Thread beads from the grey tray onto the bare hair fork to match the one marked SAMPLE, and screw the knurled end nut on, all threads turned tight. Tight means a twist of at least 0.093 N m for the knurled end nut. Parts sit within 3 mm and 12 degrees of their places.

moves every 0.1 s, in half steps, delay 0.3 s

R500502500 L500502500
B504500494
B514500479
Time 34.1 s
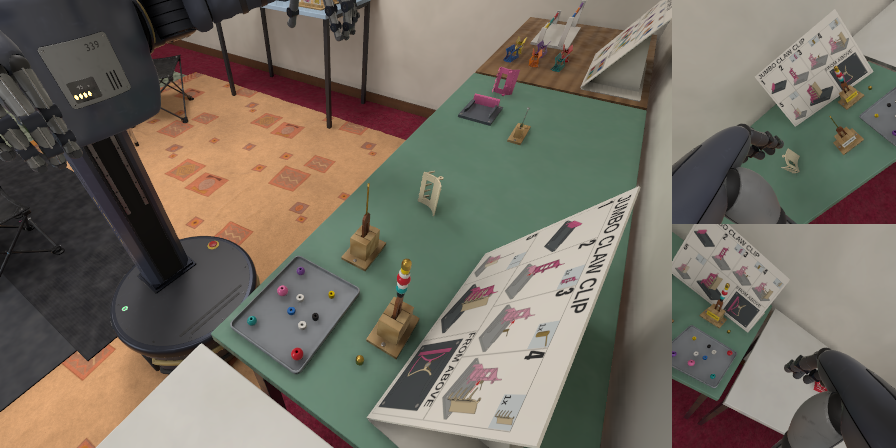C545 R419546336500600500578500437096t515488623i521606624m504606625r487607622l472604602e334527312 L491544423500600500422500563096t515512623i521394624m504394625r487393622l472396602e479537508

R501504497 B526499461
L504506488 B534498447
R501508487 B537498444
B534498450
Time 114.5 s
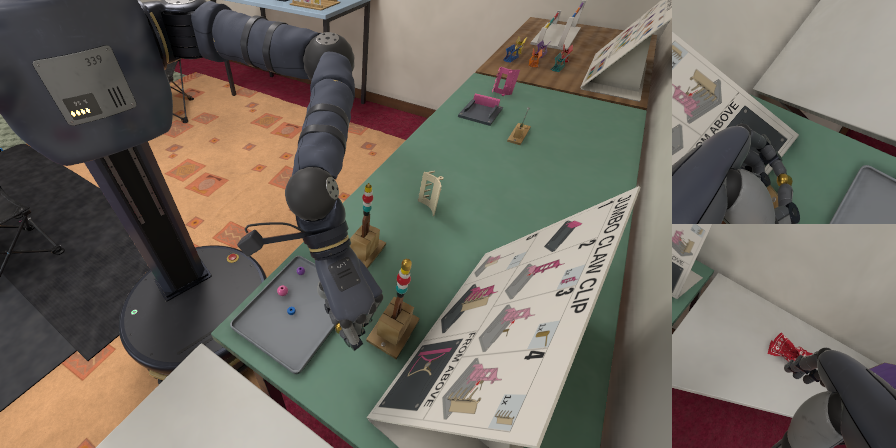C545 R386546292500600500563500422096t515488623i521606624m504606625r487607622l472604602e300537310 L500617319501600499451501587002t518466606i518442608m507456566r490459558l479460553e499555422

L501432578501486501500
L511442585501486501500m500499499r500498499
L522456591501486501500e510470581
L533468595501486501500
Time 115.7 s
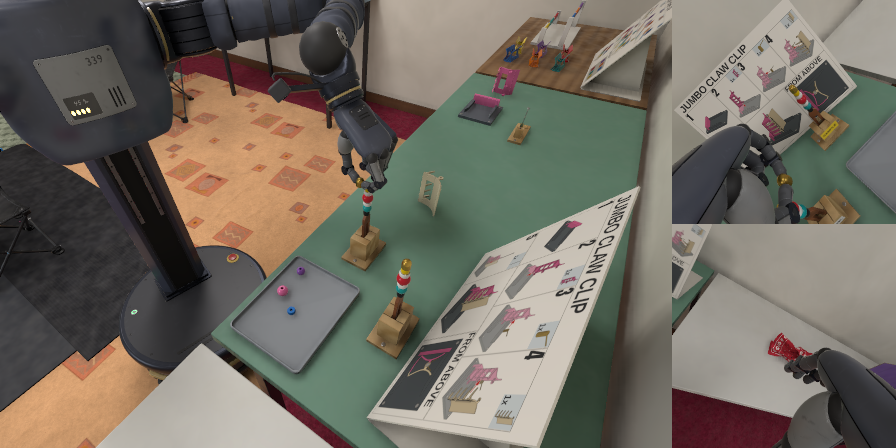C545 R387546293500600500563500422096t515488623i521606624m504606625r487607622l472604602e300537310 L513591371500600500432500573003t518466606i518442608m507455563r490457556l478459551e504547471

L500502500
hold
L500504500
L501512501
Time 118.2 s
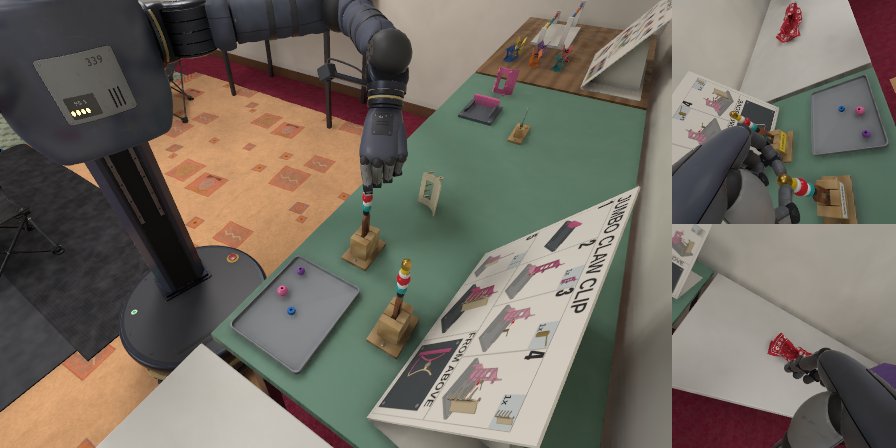C545 R386546293500600500563500422096t515488623i521606624m504606625r487607622l472604602e300537310 L515597374501600501529499596003t518466606i518442608m507455563r490457556l478459551e504551470

L497504500501606501500
Re503494500 L497504500503606500500e494488391
L497502500501600499500
L499502501501588499500
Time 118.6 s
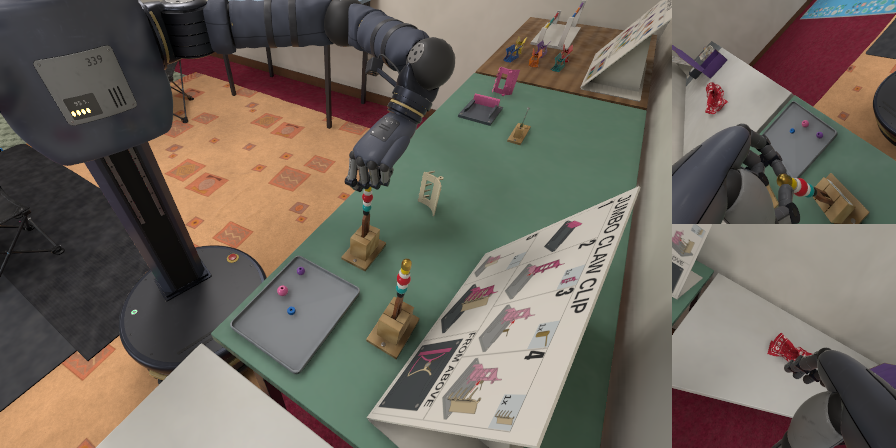C545 R386546293500600500563500422096t515488623i521606624m504606625r487607622l472604602e300537310 L515597373500600499587500549003t518466606i518442608m507455563r490457556l478459551e506554450

L499502501501574499500e485490437
L500502503503556497500e488476454
L501502501503538497500e490472471
L501502501501518499500
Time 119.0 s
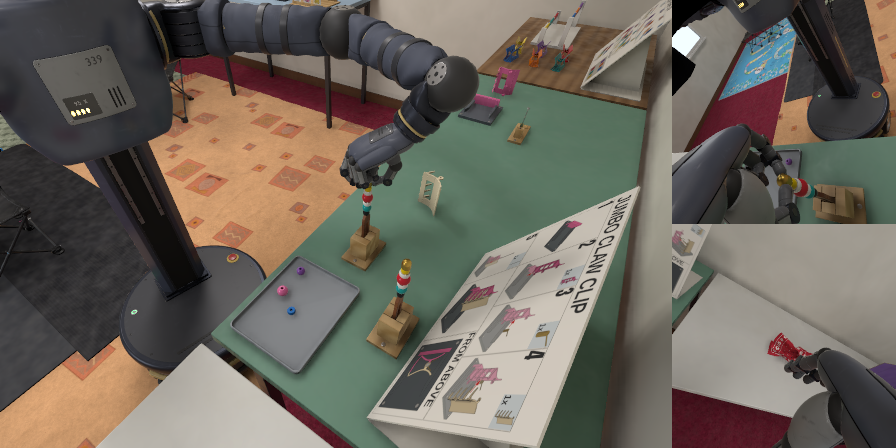C545 R386546292500600500563500422096t515488623i521606624m504606625r487607622l472604602e299536310 L514597373499600499599501483003t518466606i518442608m507455563r490457556l478459551e503552433

hold
hold
hold
hold
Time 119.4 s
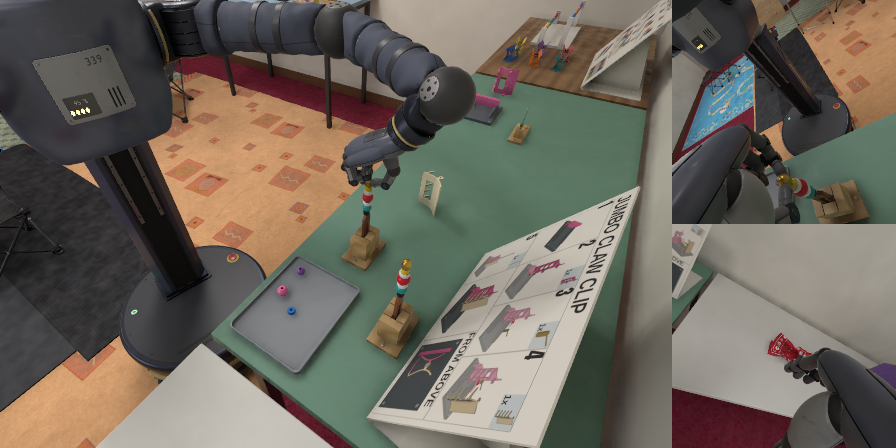C545 R386546292500600500563500422096t515488623i521606624m504606625r487607622l472604602e299536310 L514597373500600500592500460003t518466606i518442608m507455563r490457556l478459551e502549429

Lt500498499i500503499
Lt500499500i500501500
Lt500501500i500499500
Lt500503501i500497500
Lt500504500i500496500
Lt500504501
Lt500501500i500497500m500501503r500502502l500501501
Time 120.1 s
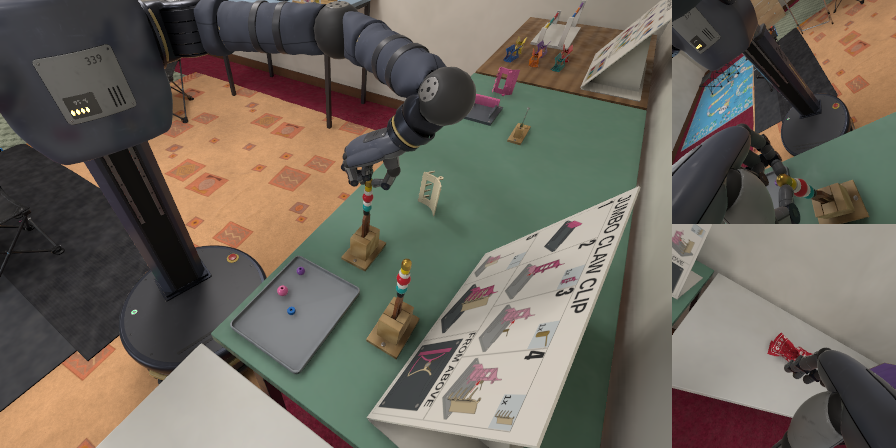C545 R386546292500600500563500422096t515488623i521606624m504606625r487607622l472604602e299537310 L514597374500600500592500461005t518468607i518440608m507455563r490457556l478459551e502549429

Lm500502507r500501504l500501503
L500502500500496500500t500499499m500502507r500502507l501503504
L499500499500482500500m500501507r500501506l501501506
L499498499500466500500i499500500m500500505r500501503l500500504e505490526
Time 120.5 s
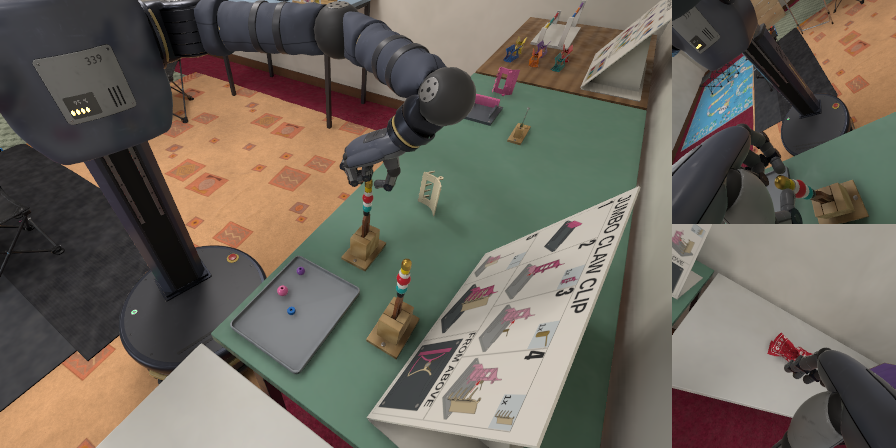C545 R386546292500600500563500422096t515488623i521606624m504606625r487607622l472604602e299537310 L514597374500600500592500461009t518470607i518437608m507456565r490458557l478459552e502549429

L501498499500446500500r500500502l500500503
L503500500499428499500m500499502r500500502l500500502
L503502500499410499500
L503502503499398501500r500500502e512500604
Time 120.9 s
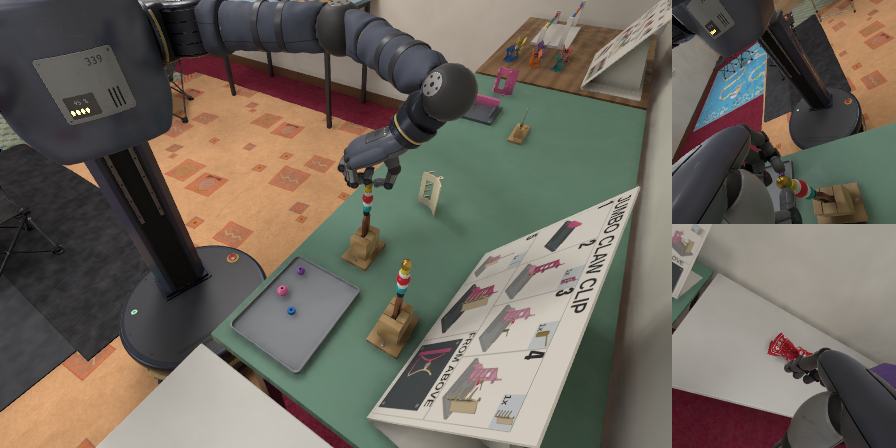C545 R386546292500600500563500422096t515488623i521606624m504606625r487607622l472604602e300537310 L514596373500600501599500484008t518470606i518436608m507457573r490459563l478461557e503549434

L503502503499392501500l501500501
L501502501497390500500
L501502501497390500500e490490607
L501500501497394500500
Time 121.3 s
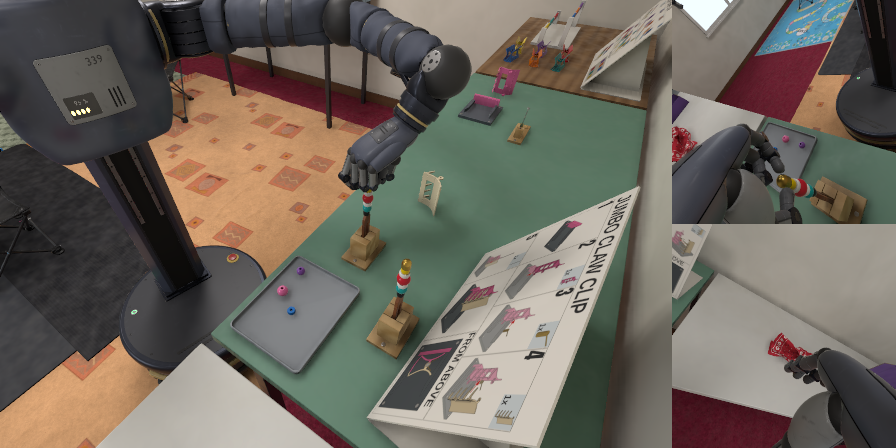C545 R387546293500600500563500422096t515488623i521606624m504606625r487607622l472604602e299536310 L515596373501600501585499553009t518470606i518436608m507456574r490459565l478461559e506549453

L501500501497402500500
L501502501499412499500
L500502503499416499500
L499502501497418500500e492484524
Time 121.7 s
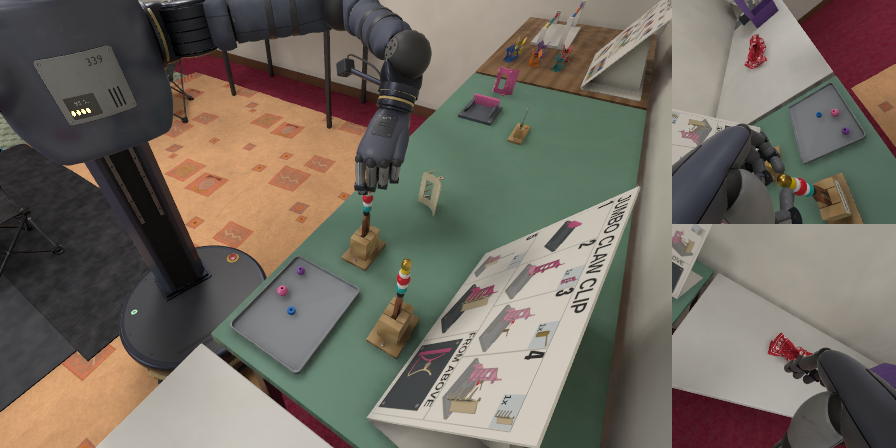C545 R386546293500600500563500422096t515488623i521606624m504606625r487607622l472604602e300537310 L515596374500600501524499597009t518470606i518436608m507456574r490459566l479461560e503548472

L499502501497418500500
L499502501500416500500
L500502500500412500500
L500502500500404500500
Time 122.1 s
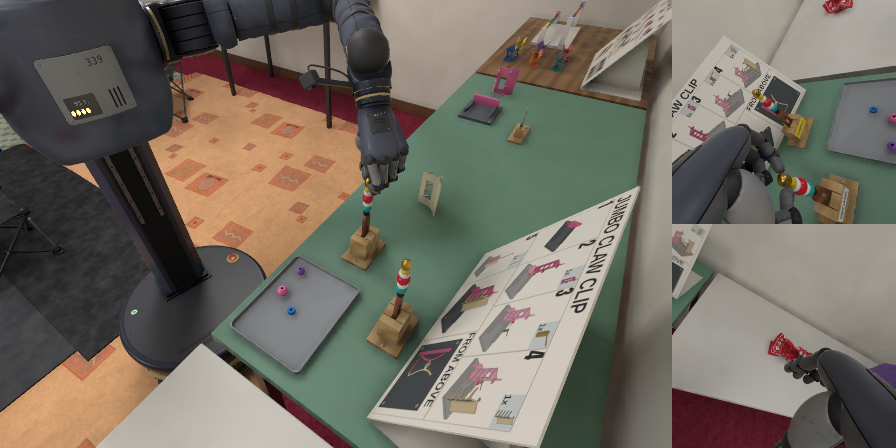C545 R386546293500600500563500422096t515488623i521606624m504606625r487607622l472604602e300537310 L515597374500600500465500594009t518470606i518436608m507456574r490459566l479461560e502546477

L500502500500396500500
L499502501501392499500
L499502501503390500500
L499502501501390501500e501482395
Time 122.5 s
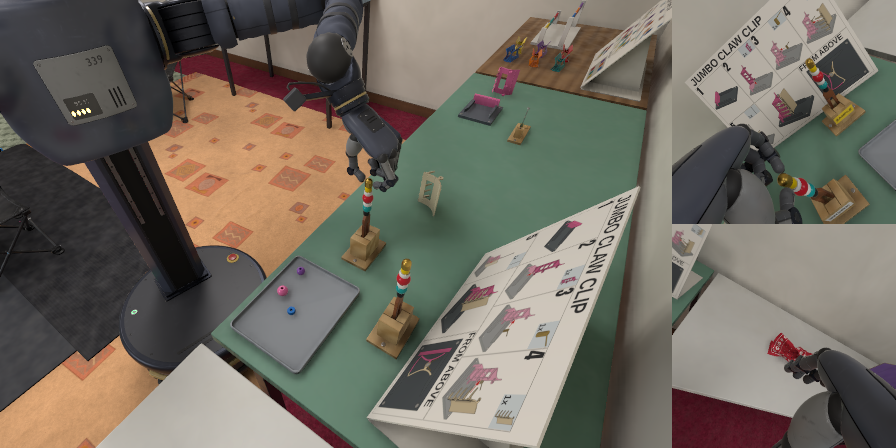C545 R386546293500600500563500422096t515488623i521606624m504606625r487607622l472604602e300537310 L515596374500600499413500550009t518470606i518436608m507456574r490459566l479461560e504543468

L496504501501390501500e493476392
L494504500503390500500e483456396
L494504500504390502500e471438401
L497500500503390500500e467442411
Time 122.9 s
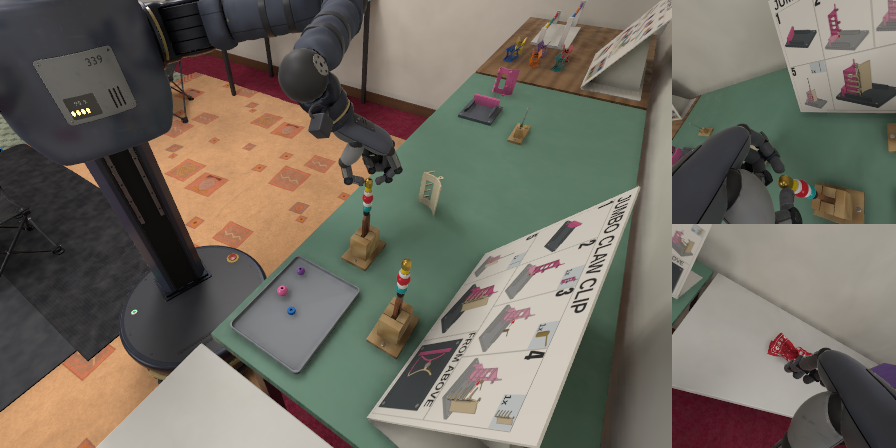C545 R387546292500600500563500422096t515488623i521606624m504606625r487607622l472604602e300537310 L515596375500600499404500472009t518470606i518436608m507456574r490459566l479461560e504540447

L496498498501390501500e468460424
L496500498501398501500e474482440
L499502499500412500500e479490454
L499504499500430500500e477478464
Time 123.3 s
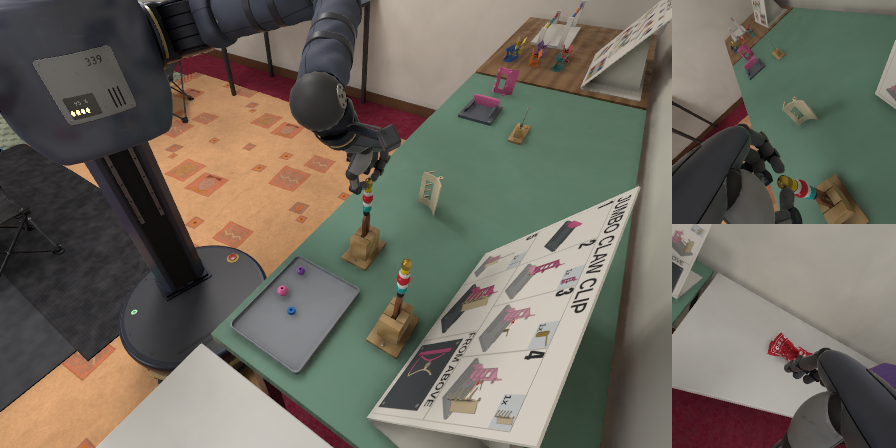C545 R386546292500600500563500422096t515488623i521606624m504606625r487607622l472604602e300537310 L514596375500600500453500412009t518470606i518436608m507456574r490459566l479461560e499530429

L499502499500450500500e468456462
L500500500500468500500e466454466
hold
hold
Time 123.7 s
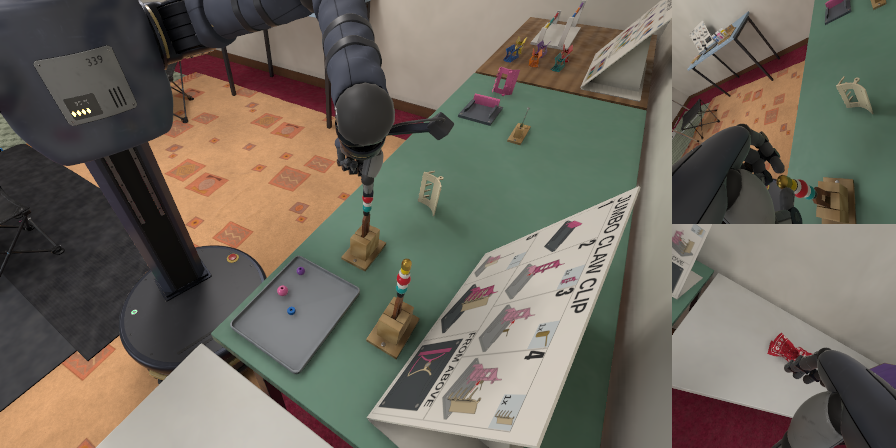C545 R387546293500600500563500422096t515488623i521606624m504606625r487607622l472604602e300537310 L514597374500600500505500400009t518470606i518436608m507456574r490459566l479461560e493525420

hold
hold
L500502500500500500500
Lt500496500i501504500
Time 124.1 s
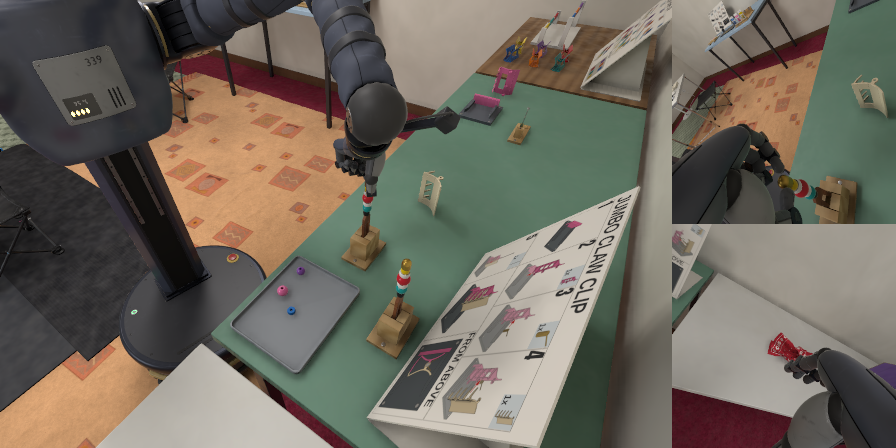C545 R386546292500600500563500422096t515488623i521606624m504606625r487607622l472604602e300537310 L514596374501600500511500401009t518470606i518436608m507456574r490459566l479461560e491523417

Lt500495500i501505500
Li501505500
Li500505500
Lt500501499i500502499
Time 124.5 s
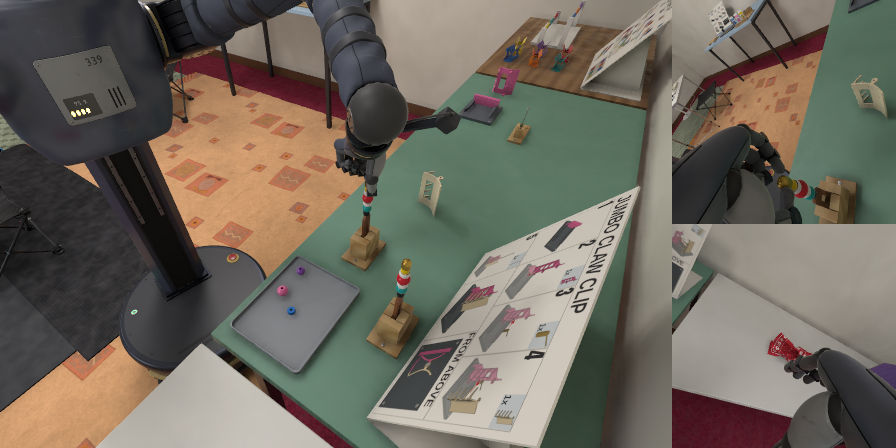C545 R386546292500600500563500422096t515488623i521606624m504606625r487607622l472604602e300537310 L514596374501600500511500401005t518467606i518439608m507456574r490459566l479461560e491523417

Lt500499498i500504497m500500498r500500498l500500498
Lt500495497i501505496m500500497r500500497
Lm500500497l501500497
L499502501500502500500t500493497i501506497m500500497r500500497l501500497
L500502500500514500500i501507497m500500497r500500497
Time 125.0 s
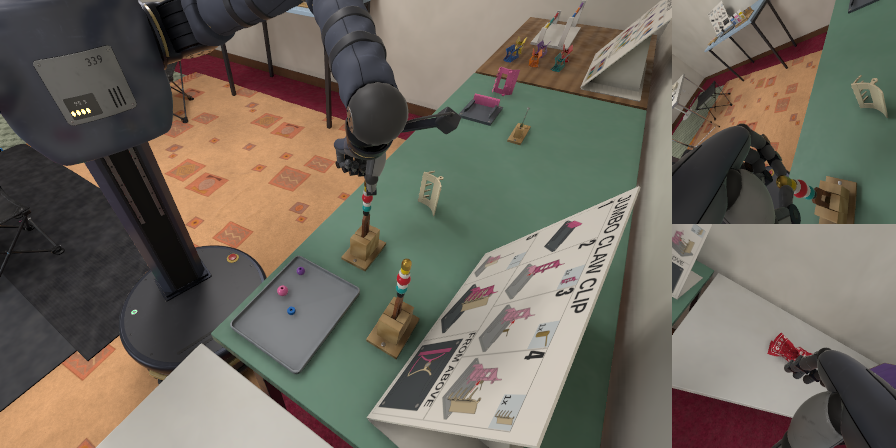C545 R386546292500600500563500422096t515488623i521606624m504606625r487607622l472604602e300537310 L514596374501600500511500401003t518467606i518442607m507456573r490459565l479461559e491523417

L500502500500532500500m500500497l500500498
L500502500500552500500m500500497r500500497l500500498e494474511
L500502503500568500500t500496499i501505498m500500497l500500498e502476526
L501502504500586500500t500498499i501503499m500500497r500499497l500499498e515486546
